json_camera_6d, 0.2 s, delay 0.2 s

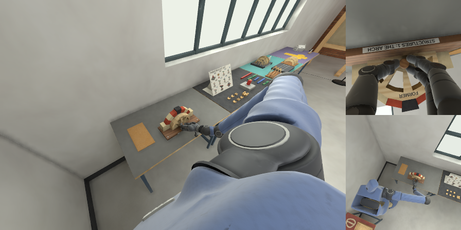R 103 95 1085, -58 -9 81, -80 26 -54, 14, tips 0 -19 176, 15 17 178, -15 18 177. Base. Head -40 45. Camera 876, 0 -70 -72
{"arm": {"position": [0.103, 0.095, 1.085], "rotation": [0.162, 0.962, 0.221, -0.800, 0.259, -0.542], "gripper": 0.014, "thumb": [0.000, -0.019, 0.176], "index": [0.015, 0.017, 0.178], "middle": [-0.015, 0.018, 0.177]}, "base": [0.000, 0.000, 0.000], "head": [-0.700, 0.791]}

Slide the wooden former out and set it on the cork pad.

{"arm": {"position": [0.130, 0.122, 1.059], "rotation": [0.161, 0.962, 0.221, -0.800, 0.258, -0.542], "gripper": 0.000, "thumb": [0.000, -0.001, 0.168], "index": [0.015, 0.001, 0.172], "middle": [-0.015, 0.004, 0.172]}, "base": [0.000, 0.000, 0.000], "head": [-0.699, 0.791]}
